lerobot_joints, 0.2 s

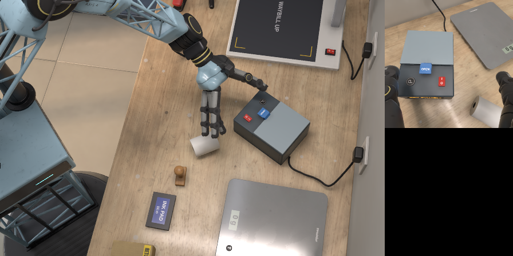R joints -96 48 -8 102 109 -44 47, 256 718 179, 72 18 -67, 24 -97 1, 152, tips 0 -93 176, 30 125 157, 0 90 178, -30 125 157. Torso joints 676. Camera 831 320 1582, -39 16 -91, 55 83 -9
{"j1.pos": -96.1, "j2.pos": 47.9, "j3.pos": -7.7, "j4.pos": 102.0, "j5.pos": 109.2, "j6.pos": -44.1, "j7.pos": 46.7, "grip.pos": 100, "thumb_x.pos": 0.0, "thumb_y.pos": -92.6, "thumb_z.pos": 175.9, "index_x.pos": 30.3, "index_y.pos": 124.9, "index_z.pos": 156.6, "middle_x.pos": 0.0, "middle_y.pos": 90.2, "middle_z.pos": 178.2, "ring_x.pos": -30.3, "ring_y.pos": 124.9, "ring_z.pos": 156.6, "t1.pos": 675.8}

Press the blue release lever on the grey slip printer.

{"j1.pos": -94.9, "j2.pos": 48.4, "j3.pos": -9.4, "j4.pos": 104.3, "j5.pos": 106.8, "j6.pos": -39.7, "j7.pos": 48.2, "grip.pos": 100, "thumb_x.pos": 0.0, "thumb_y.pos": -92.3, "thumb_z.pos": 176.1, "index_x.pos": 30.3, "index_y.pos": 125.0, "index_z.pos": 156.5, "middle_x.pos": 0.0, "middle_y.pos": 90.1, "middle_z.pos": 178.2, "ring_x.pos": -30.3, "ring_y.pos": 125.0, "ring_z.pos": 156.5, "t1.pos": 675.8}
